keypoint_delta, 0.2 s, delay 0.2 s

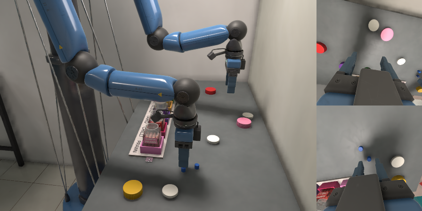R 67 490 602, 0 100 0, -17 0 -99, 36. L 287 399 946, 0 100 0, -16 0 -99, 72. Base. Camera 541, -1 45 89, 100 2 0

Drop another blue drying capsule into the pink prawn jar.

R499527501 L500500500500500500500501500 B500500500
